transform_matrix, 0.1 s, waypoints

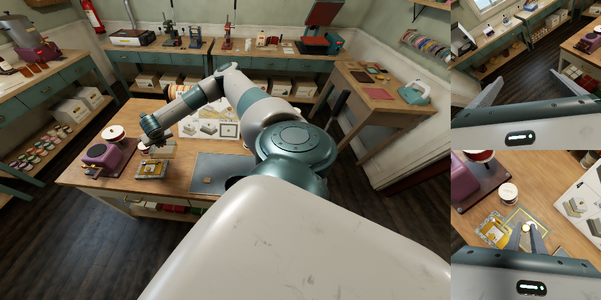R 663 -346 155, 44 -21 -87, -43 -90 0, 23. L 413 506 556, 81 4 -59, -7 -99 -16, 128. Base. Head -59 51. Camera 94 -64 769, 32 -54 -78, -86 -51 0
right matrix: 0.786 -0.435 0.439 0.663 -0.379 -0.901 -0.213 -0.346 0.488 0.001 -0.873 0.155; gripper: 0.023
left matrix: 0.583 -0.067 0.810 0.413 -0.166 -0.985 0.038 0.506 0.795 -0.156 -0.585 0.556; gripper: 0.128
base: 0.000 0.000 0.000
head: -1.033 0.892

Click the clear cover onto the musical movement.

right matrix: 0.786 -0.433 0.441 0.675 -0.378 -0.901 -0.213 -0.303 0.489 0.001 -0.872 0.158; gripper: 0.011
left matrix: 0.582 -0.067 0.811 0.412 -0.166 -0.985 0.037 0.506 0.796 -0.156 -0.584 0.556
head: -1.031 0.893
